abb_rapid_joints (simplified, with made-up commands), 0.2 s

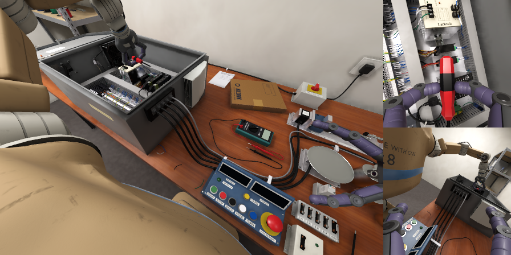R joints 48 45 -25 110 -67 45 121, 318 -110 1027, -26 96 -10, 87 28 41, 126, tips 0 -74 146, 0 74 147. L joints 142 58 -137 77 -74 4 -85, 474 594 975, 36 25 -90, 93 -18 33, 18, tips 0 18 130, 0 -16 130. Torso joints 402. Camera 94 43 1264, 51 34 -79, 55 -84 0
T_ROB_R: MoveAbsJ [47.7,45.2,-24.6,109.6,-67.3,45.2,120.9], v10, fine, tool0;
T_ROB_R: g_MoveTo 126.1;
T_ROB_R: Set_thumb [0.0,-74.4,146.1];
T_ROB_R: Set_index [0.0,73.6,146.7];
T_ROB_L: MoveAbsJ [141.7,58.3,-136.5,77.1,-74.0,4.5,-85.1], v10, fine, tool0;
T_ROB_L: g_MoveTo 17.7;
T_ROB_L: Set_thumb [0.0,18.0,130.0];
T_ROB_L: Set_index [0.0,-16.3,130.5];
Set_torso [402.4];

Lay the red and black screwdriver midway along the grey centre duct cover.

T_ROB_R: MoveAbsJ [47.8,45.2,-24.6,109.6,-67.4,45.2,120.8], v10, fine, tool0;
T_ROB_L: MoveAbsJ [138.1,59.3,-137.6,72.0,-75.1,2.0,-87.5], v300, fine, tool0;
T_ROB_L: g_MoveTo 2.9;
T_ROB_L: Set_thumb [0.0,14.6,128.2];
T_ROB_L: Set_index [0.0,-10.9,128.0];
